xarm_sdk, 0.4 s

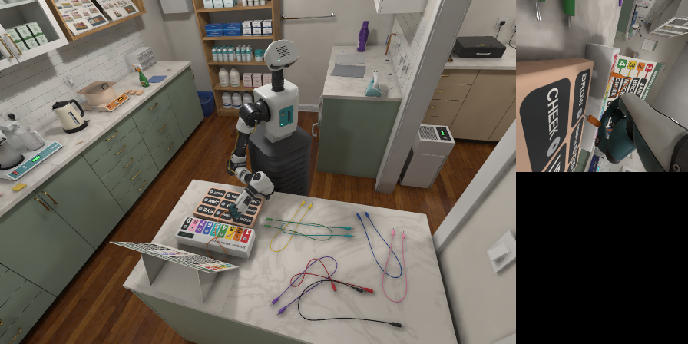R 292 -487 953, -44 -75 -49, 86 -50 0, 0, tips 17 38 106, 19 53 108, 7 45 63, -10 43 56, -22 42 51. Base. Camera 1050 -645 1898, -67 30 -68, 48 87 -9
arm.set_servo_cartesian([291.7, -486.8, 953.3, -179.7, 60.9, 59.9])
arm.set_gripper_position(0)
arm.move_thumb(16.7, 38.3, 106.0)
arm.move_index(18.8, 53.2, 108.4)
arm.move_middle(6.7, 44.7, 62.6)
arm.move_ring(-9.8, 43.3, 55.6)
arm.move_little(-21.9, 41.6, 50.6)
base.move(0.0, 0.0, 0.0)

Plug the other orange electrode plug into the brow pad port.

arm.set_servo_cartesian([291.2, -493.8, 942.9, -179.7, 62.2, 59.9])
arm.move_thumb(18.1, 44.5, 102.8)
arm.move_index(20.3, 46.9, 104.3)
arm.move_middle(6.6, 44.6, 62.7)
arm.move_ring(-9.9, 43.6, 55.5)
arm.move_little(-21.5, 41.6, 50.6)
